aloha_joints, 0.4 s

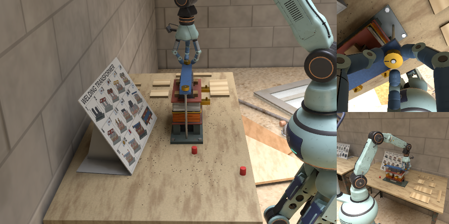R joints 36 22 90 5 62 126, 415 -302 223, 1 0 -100, -96 -27 -1, 33, tips 0 -24 145, 24 7 146, -20 15 146. Torso joints 289. Base. Camera 655 1386 802, -8 -90 -43, -99 11 -4
[0.635, 0.377, 1.575, 0.086, 1.087, 2.197, 0.23, 0.000, -0.024, 0.145, 0.024, 0.007, 0.146, -0.020, 0.015, 0.146, 0.289, 0.000, 0.000, 0.000]

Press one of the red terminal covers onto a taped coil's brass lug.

[0.635, 0.377, 1.576, 0.086, 1.086, 2.198, 0.30, 0.000, -0.029, 0.146, 0.026, 0.015, 0.147, -0.025, 0.015, 0.147, 0.289, 0.000, 0.000, 0.000]
